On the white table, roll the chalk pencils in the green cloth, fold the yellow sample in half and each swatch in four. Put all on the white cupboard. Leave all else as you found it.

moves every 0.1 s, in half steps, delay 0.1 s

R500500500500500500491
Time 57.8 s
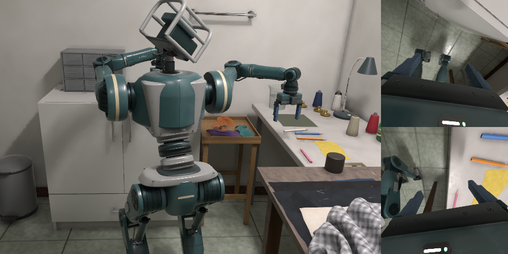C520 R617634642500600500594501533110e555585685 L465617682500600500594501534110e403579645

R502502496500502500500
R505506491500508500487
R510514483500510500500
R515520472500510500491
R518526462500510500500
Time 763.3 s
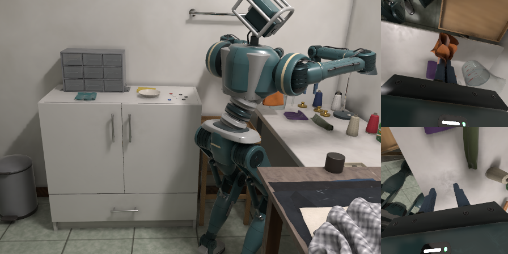C520 R660615697500600500600500506043e689559628 L623624749500600501495499600003e555562775

R498510520 L459464511500494502500
R499512522 L459468511500494500500
R499512526 L455472511498492500500
R497512529 L453476514498490500500
R497514529 L448478516500488502500
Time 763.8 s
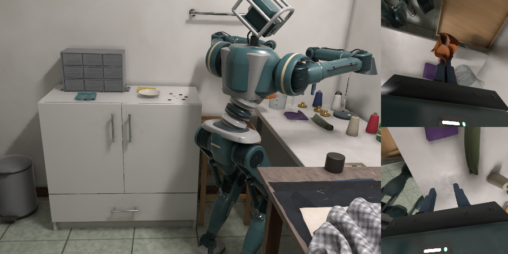C520 R660618704500600500600500506043e688560634 L611615752500600500488500599003e542560776

R497514529 L442480517500488502500
R498518532 L440480517500488500500
R497520539 L442482517500488500500
R496526547 L447484514500488502500
R494530555 L455486513500488502500
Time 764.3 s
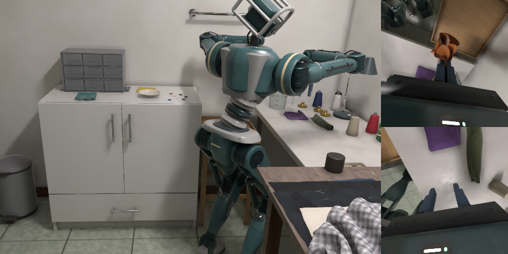C520 R659623713500600499600500506043e685563642 L596609757500600501477499597003e525561775

R493534559 L467490510500488500500
R491536561e470518556 L479494507500488500500
R493536561e468514552 L490498503
R493536557
R494534549 L500500500
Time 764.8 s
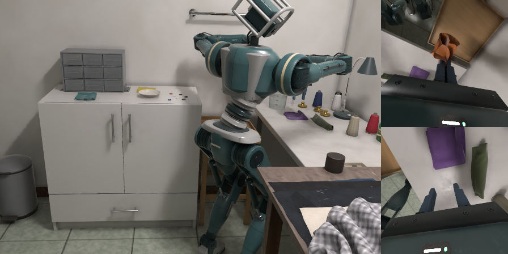C520 R657633729500600499600500506043e678568657 L589607759499600501468499595003e517562773

R493532543
R494532537
R496532531502500498500
R495532527
R495530527502502498500
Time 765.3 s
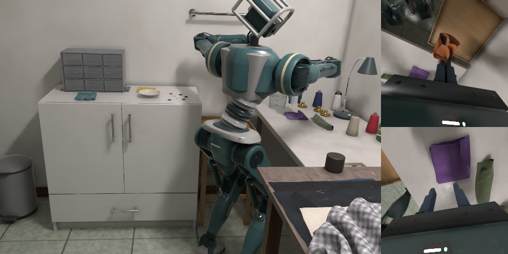C520 R656642740501600500600499506043e670574667 L589607759499600501468499595003e517562773

R495528525
R496526521500502496500
R498520514
R497512508502500498500
R500506504
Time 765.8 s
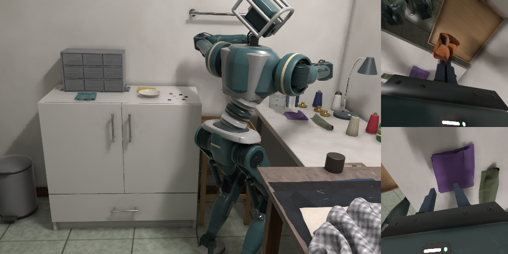C520 R655649745503600499600497504043e664579673 L589607759499600501468499595003e517562773

hold
R500500500
hold
R500502500
R498510504500502500500
R497518508500506498500
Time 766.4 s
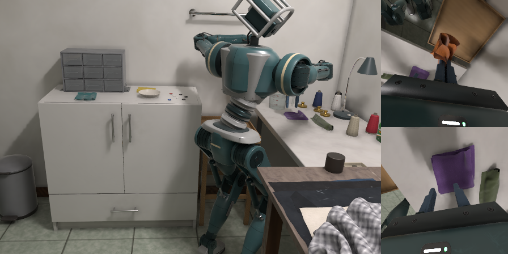C520 R655649746504600500600496505043e664580673 L589607759499600501468499595003e517562773

R495526513500506498500
R495532513500506500500
R495532511500504500500
R499528506500502498500
R498524504500502498500
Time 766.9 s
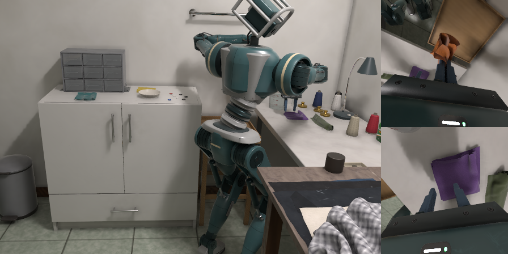C520 R654656749504600500600496500043e659584676 L589607759499600501468499595003e517562773

R500518502
R498508502500502500500
R500502500
hold
hold
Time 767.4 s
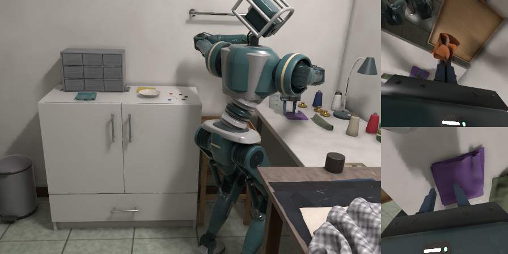C520 R653660749505600499600495498043e657587677 L589607759499600501468499595003e517562773

hold
hold
R498500500
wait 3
R500504500
R498510500
R498514500e496500500
R500514500 Le498492498
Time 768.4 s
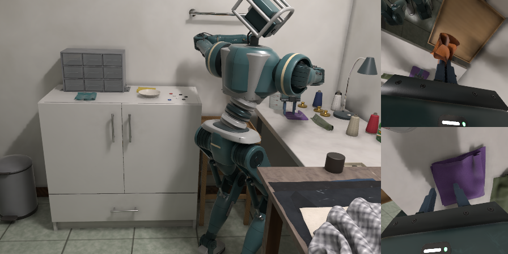C520 R653661749505600499600495498043e656587677 L589607759499600501468499595003e517562773

R500510500
R500510498
R500508500
R500506500
R500504500
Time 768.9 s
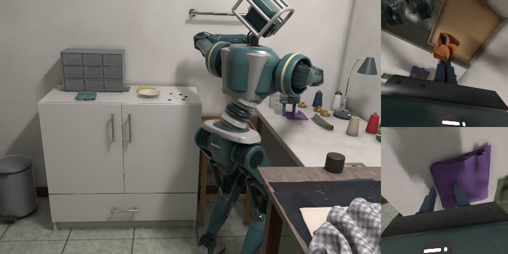C520 R653664749505600499600495498043e655588678 L589607759500600501468499595003e517561773

hold
hold
R502504500
R502506500
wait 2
R502506500500500500497
hold
R502504500500500498495
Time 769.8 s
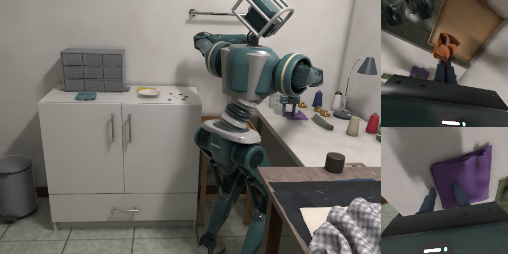C520 R653665749504600500600496498042e655589678 L589607758500600501468499595003e517561773

hold
R502504500500500500497
hold
hold
R500504500500500500497
